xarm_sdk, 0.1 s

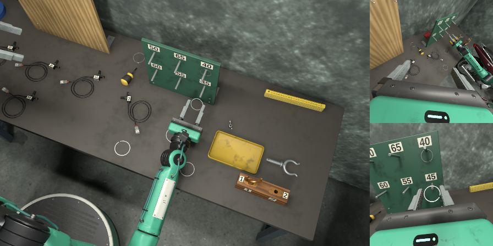R 679 -455 143, 100 0 8, 0 -100 1, 44. L 562 79 393, 38 -67 -64, -76 -62 20, 110. Base. Camera 163 -624 1289, 35 15 -92, 37 -93 0
right.set_servo_cartesian([678.6, -455.4, 142.6, 4.1, -85.4, 175.6])
right.set_gripper_position(343)
left.set_servo_cartesian([562.2, 78.6, 392.8, 163.0, -48.2, -38.1])
left.set_gripper_position(850)
base.move(0.0, 0.0, 0.0)

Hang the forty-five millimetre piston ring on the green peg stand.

right.set_servo_cartesian([681.7, -455.7, 143.1, 4.2, -85.4, 175.6])
right.set_gripper_position(320)
left.set_servo_cartesian([562.3, 78.8, 392.7, 162.9, -48.3, -38.0])
base.move(0.1, -0.2, 0.0)
